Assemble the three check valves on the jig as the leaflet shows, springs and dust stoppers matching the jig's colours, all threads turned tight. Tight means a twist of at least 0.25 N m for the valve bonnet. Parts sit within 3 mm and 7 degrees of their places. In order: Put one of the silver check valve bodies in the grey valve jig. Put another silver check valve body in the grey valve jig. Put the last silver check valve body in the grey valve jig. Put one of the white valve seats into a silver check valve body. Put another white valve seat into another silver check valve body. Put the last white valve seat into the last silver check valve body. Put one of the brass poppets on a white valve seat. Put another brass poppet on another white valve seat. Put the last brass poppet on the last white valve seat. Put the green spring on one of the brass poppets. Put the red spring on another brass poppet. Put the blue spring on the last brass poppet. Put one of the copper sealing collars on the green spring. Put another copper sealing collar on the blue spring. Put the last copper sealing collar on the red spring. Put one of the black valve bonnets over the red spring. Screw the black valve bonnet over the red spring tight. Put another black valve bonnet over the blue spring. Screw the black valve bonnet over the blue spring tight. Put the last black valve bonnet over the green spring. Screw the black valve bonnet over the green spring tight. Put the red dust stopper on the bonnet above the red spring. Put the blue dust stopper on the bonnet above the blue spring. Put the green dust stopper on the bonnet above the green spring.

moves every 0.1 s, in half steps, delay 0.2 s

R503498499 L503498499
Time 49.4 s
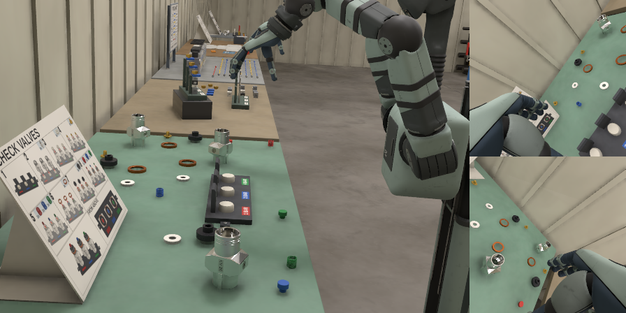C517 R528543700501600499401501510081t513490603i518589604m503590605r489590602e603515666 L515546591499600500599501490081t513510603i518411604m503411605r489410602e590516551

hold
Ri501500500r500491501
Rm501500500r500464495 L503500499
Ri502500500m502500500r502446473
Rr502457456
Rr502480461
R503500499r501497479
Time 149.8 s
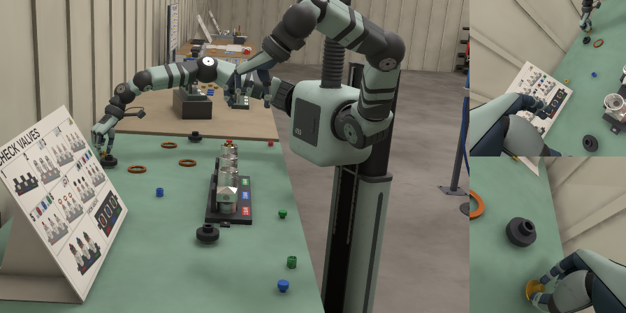C517 R402628677500600501438501422006t513526605i513553605m506536563r492534555e480564725 L512554547500600500599500483066t513500605i520421606m505422606r492466555e590526576

Rt500502500
Rt500505498i500496498m500500499
Rt501506498i501494498m500500497r500500498
Rt501508498i501493498
Rm500500497r500500497
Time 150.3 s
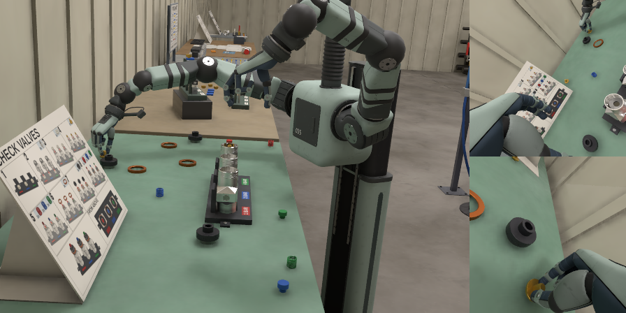C517 R402628677500600501438500422002t513528605i513550606m506536562r492534555e480564725 L512554547500600500599500483066t513500605i520421606m505422606r492466555e590526576

Rm500500497
Rr500500498
hold
Rm500500498r500501498
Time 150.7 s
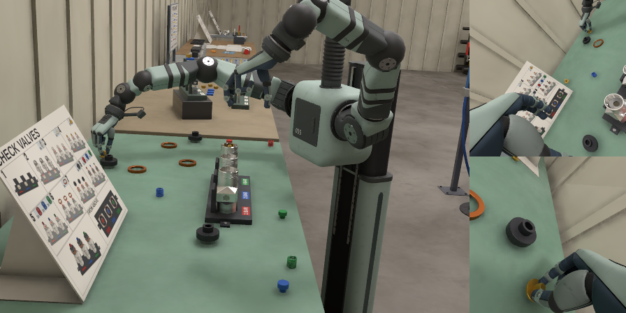C517 R402628677500600501438501422001t513529605i513550606m506537559r492534552e480564725 L512554547500600500599500483066t513500605i520421606m505422606r492466555e590526576

R504500500
hold
hold
hold
R504484502
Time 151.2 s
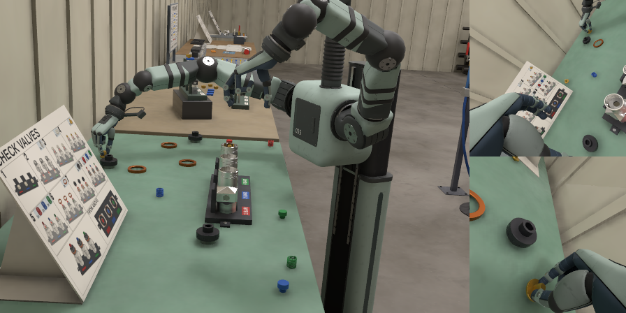C517 R402628677500600500438500422001t513529605i513549606m506537556r492535550e480564725 L512554547500600500599500483066t513500605i520421606m505422606r492466555e590526576

R508468501499498502500
R531450499499490502500
R557442499500480500500e517462536
R581448499500474500500
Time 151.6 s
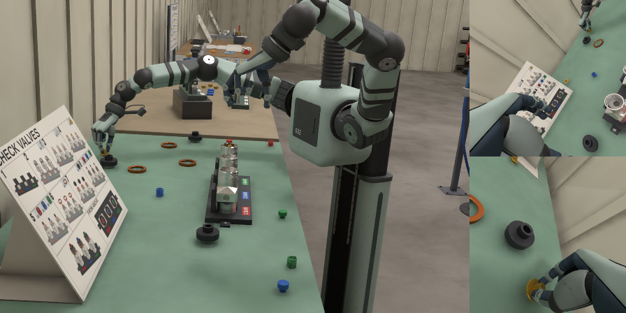C517 R403625677500600500438500421001t513529605i513550606m506537556r492535550e481562726 L512554547500600500599500483066t513500605i520421606m505422606r492466555e590526576

R595460498500472500500
R597468497501472498500
R591476497501474498500
R567482497501480498500
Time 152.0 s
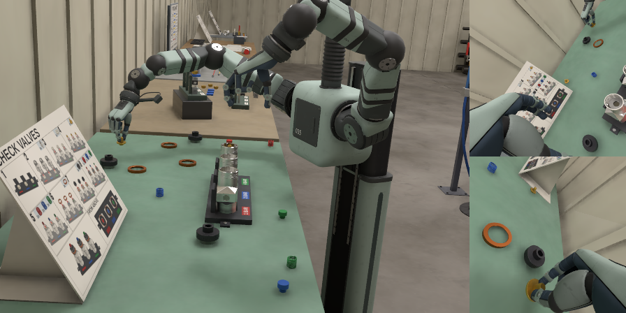C517 R419614676499600500453500412001t513529605i513550606m506537556r492535550e486553738 L512554547500600500599500483066t513500605i520421606m505422606r492466555e590526576

R542488499501488498500
R522494501
R508498501500498500500
R502498501
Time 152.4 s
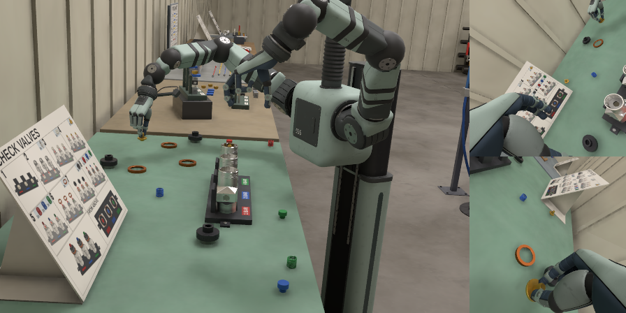C517 R434610676499600501467500406001t513529605i513550606m506537556r492535550e491549745 L512554547500600500599500483066t513500605i520421606m505422606r492466555e590526576

hold
hold
hold
B500502499
B501507495
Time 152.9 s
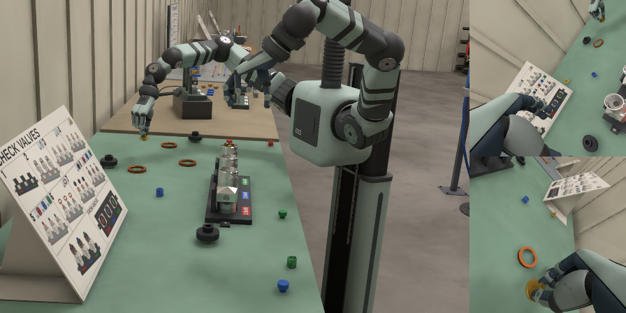C517 R434610676499600501467500405001t513529605i513550606m506537556r492535550e492548746 L512554547500600500599500483066t513500605i520421606m505422606r492466555e590526576

B503515490
R503498497500500500500 B505524485
B506532480
B507539475
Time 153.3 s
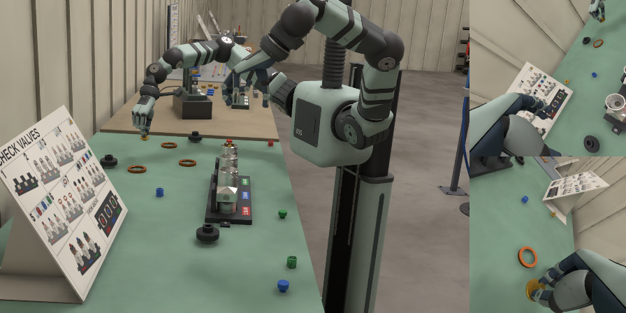C517 R435610676500600500466500406001t513529605i513550606m506537556r492535550e493548744 L511554546500600499598500481066t513500605i520421606m505422606r492466555e589526573

B509546471
B510551467
R501498498 B511555464
B512560462
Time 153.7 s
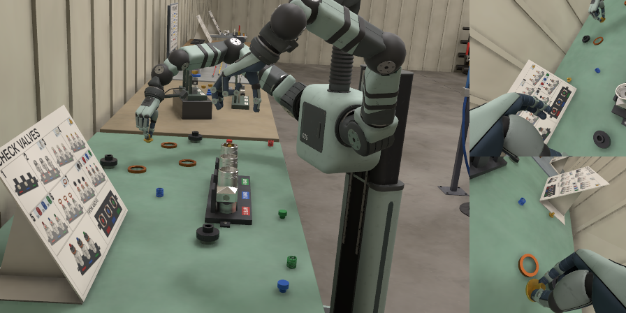C517 R439610670500600500459500409001t513529605i513550606m506537556r492535550e502548734 L505554535500600500597500474066t513500605i520421606m505422606r492466555e585526556

B513564459
B514565457
B514566457
B514567457
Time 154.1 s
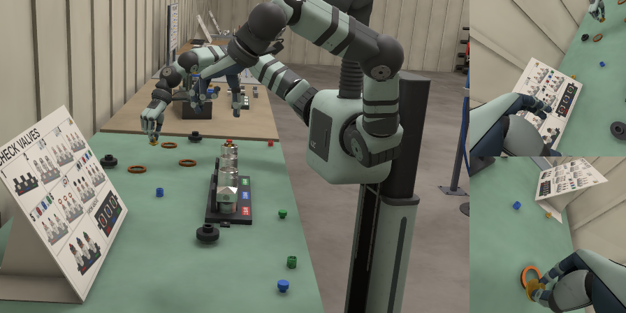C517 R444610662500600500449500414001t513529605i513550606m506537556r492535550e515548718 L494554520500600500593500463066t513500605i520421606m505422606r492466555e576526532

B514566458
B514564459
B513561460
B512557463
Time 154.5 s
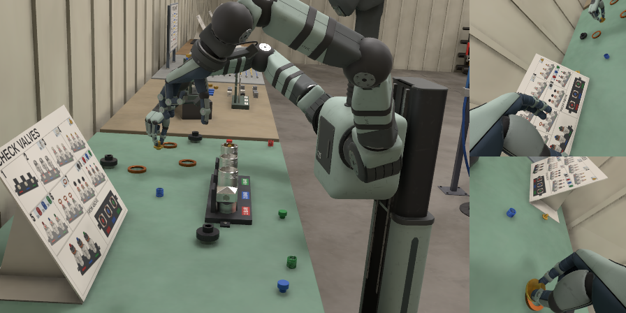C517 R449610651500600501438500422001t513529605i513550606m506537556r492535550e527548698 L480554504500600500587500451066t513500605i520421606m505422606r492466555e563526506

B510553466
B509547470
B508541474
B507534478
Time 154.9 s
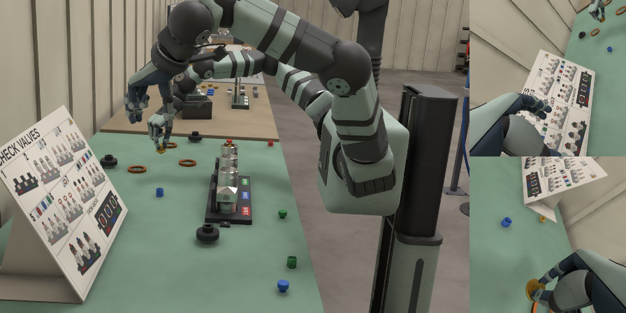C517 R452610642500600501429501429001t513529605i513550606m506537556r492535550e535548680 L466554492500600500581500441066t513500605i520421606m505422606r492466555e548526484

B505527482
B503519488
B502511493
hold
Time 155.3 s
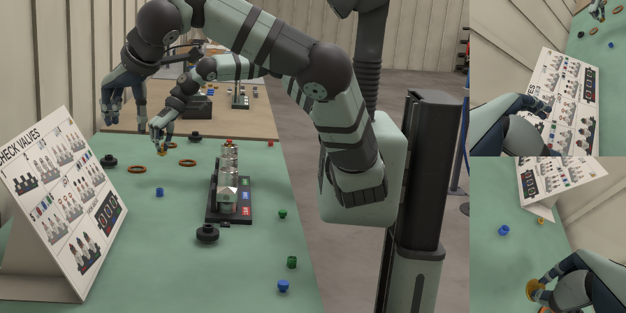C517 R454610636500600501424501434001t513529605i513550606m506537556r492535550e538548668 L456554485500600500577500436066t513500605i520421606m505422606r492466555e538526472

hold
hold
hold
hold
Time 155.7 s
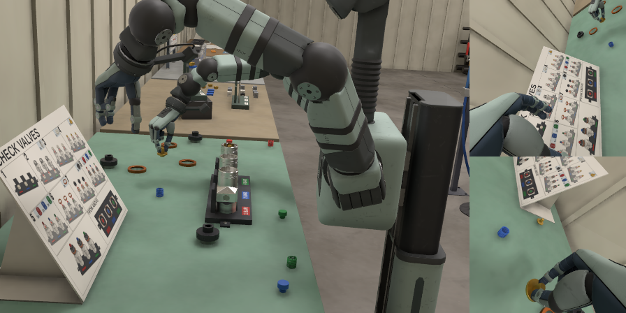C517 R454610635500600501424500435001t513529605i513550606m506537556r492535550e539548666 L455554485500600500576500435066t513500605i520421606m505422606r492466555e537526470

R516484489500494500500
R533470480500488500500
R556452463500480500500
R576440451500472500500
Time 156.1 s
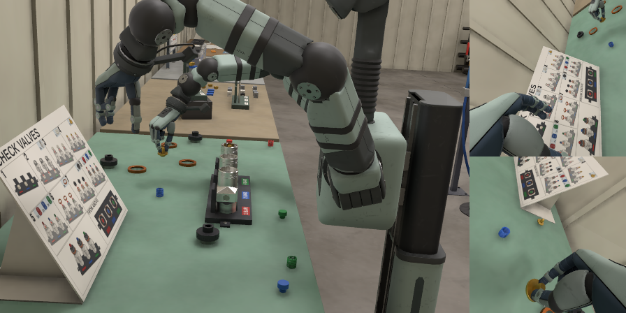C517 R455609634500600501425501434001t513529605i513550606m506537556r492535550e540548667 L455554485500600500576500435066t513500605i520421606m505422606r492466555e537526470

R589438441500468500500
R596446437498468499500
R597456434498466499500
R599464434501466498500
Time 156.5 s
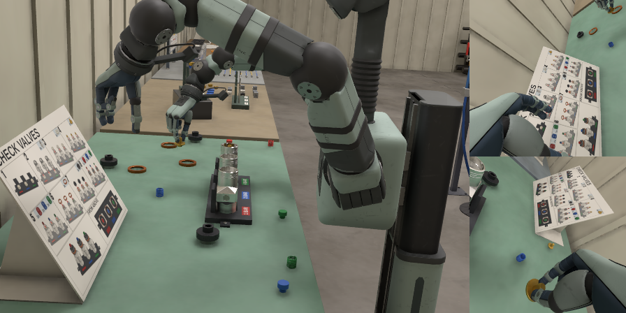C517 R470597624499600501439500421001t513529605i513550606m506537556r492535550e549543668 L455554485500600500576500435066t513500605i520421606m505422606r492466555e537526470

R602476433501468498500e526500510
R596488435499470497500
R574496452498476499500
R549502467498484499500
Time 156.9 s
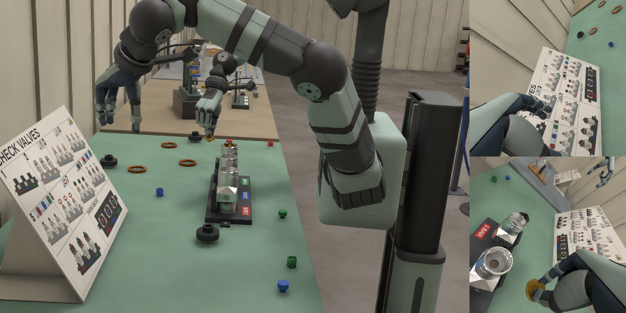C517 R491590610499600501460501408001t513529605i513550606m506537556r492535550e558541671 L455554485500600500576500435066t513500605i520421606m505422606r492466555e536526470

R525502483498492499500
hold
R502500501
hold
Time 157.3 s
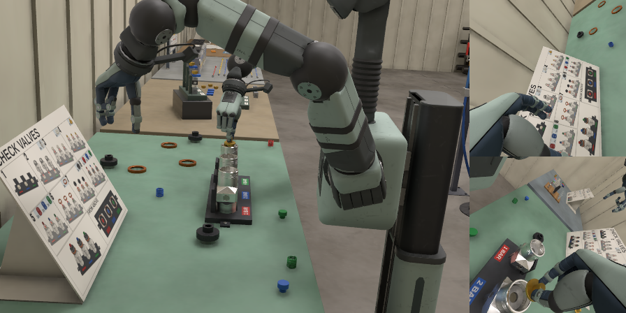C517 R503590602499600500472500404001t513529605i513550606m506537556r492535550e560542672 L455554485500600500576500435066t513500605i520421606m505422606r492466555e536526470

hold
hold
R502512501
R500526500
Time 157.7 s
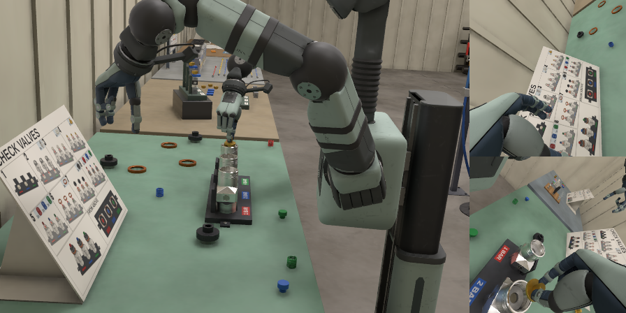C517 R503590602500600500473500404001t513529605i513550606m506537556r492535550e560542672 L455554485500600500576500435066t513500605i520421606m505422606r492466555e536526470

R499536502501500498500
R501542503
R502536501
R502526501
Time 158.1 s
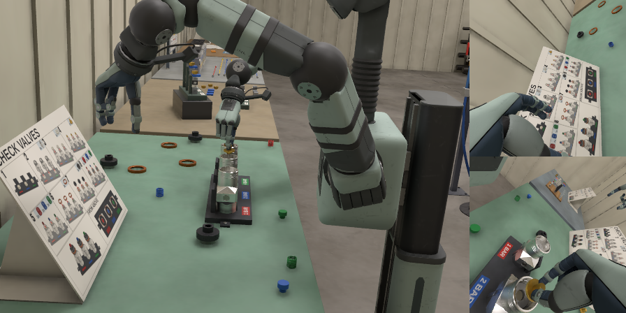C517 R502596602501600500473500404001t513529605i513550606m506537556r492535550e559543673 L455554485500600500576500435066t513500605i520421606m505422606r492466555e536526470

R502518501
R503514499
R503508499
hold
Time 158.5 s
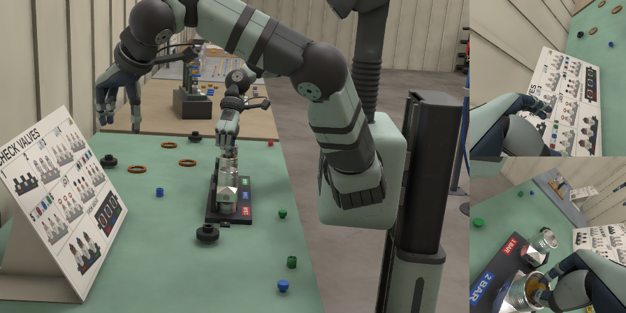C517 R502602602501600500472500404001t513529605i513550606m506537556r492535550e558545674 L455554485500600500576500435066t513500605i520421606m505422606r492466555e536526470

hold
hold
Rt500503499i500496499
Rt500499500i500499500
Ri500501500
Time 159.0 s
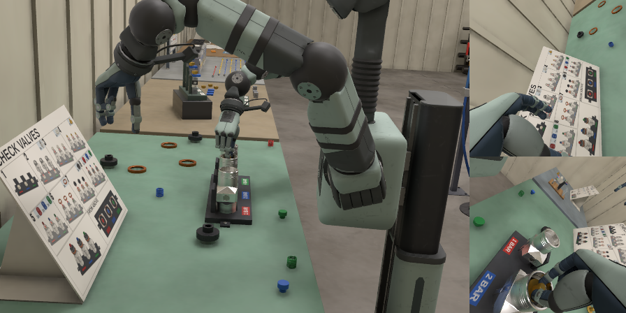C517 R502603602501600500473500404001t513529605i513550606m506537556r492535550e557545674 L455554485500600500576500435066t513500605i520421606m505422606r492466555e536526470

hold
Rt500499500i500501500
Ri500502500
Rt500496500i499505500
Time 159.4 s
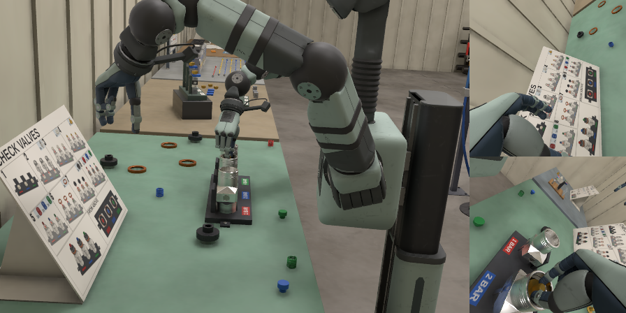C517 R502603602501600500472500404004t513528605i513551606m506537556r492535550e557545674 L455554485500600500576500435066t513500605i520421606m505422606r492466555e536526470

Rt500497500
R502500501i499506500
hold
R502492501t500496500i499507500
R503476499t500495500
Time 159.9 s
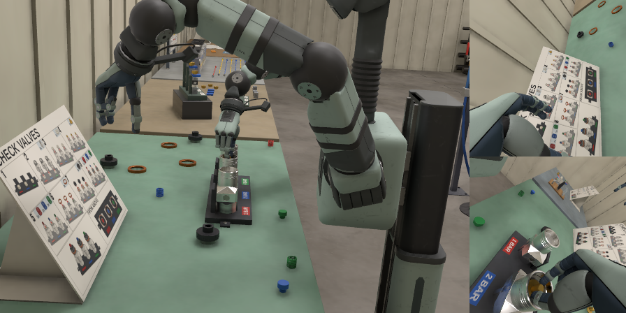C517 R502603602500600500473500404004t513527605i513551605m506537556r492535550e557545674 L455554485500600500576500435066t513500605i520421606m505422606r492466555e536526470

R481468494500506500500i500506501
R444472484502520501500t500498500i500500501m500500502r500500501
R414488473502530501500t500498500i501500500r500499503
R398506468499534502500t500499500i500498500r500499504
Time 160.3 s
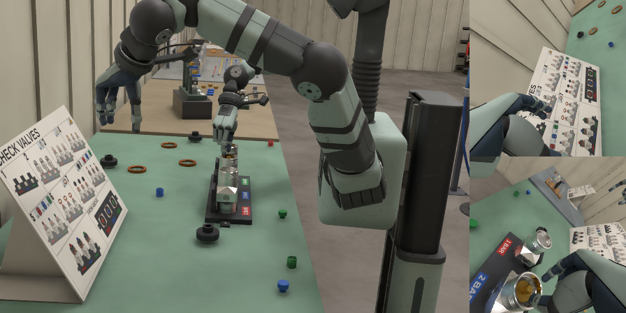C517 R499598601501600500469500405012t513523605i513559606m506537556r492535550e557543672 L455554485500600500576500435066t513500605i520421606m505422606r492466555e536526470

R391516469499536502500m500500502r500500504e425492447
R393520470499538502500r500500503e423500442
R394522468499538502500m500500502e425504438
R393524470501536503500
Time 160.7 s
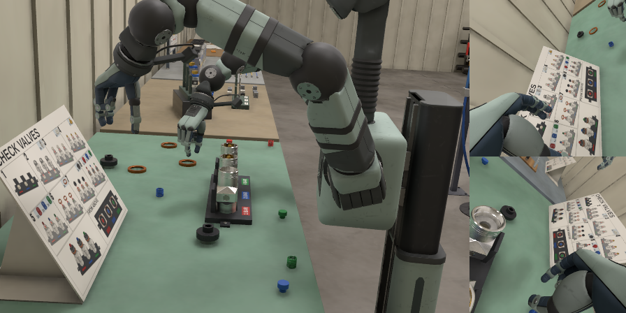C517 R476599595501600501445501416012t513522605i513557606m506536558r492534554e543538661 L455554485500600500576500435066t513500605i520421606m505422606r492466555e536526470

R393524470501536503500m500500502
R393526470499538502500
R395528471499538502500m499500502
R395530471501536503500
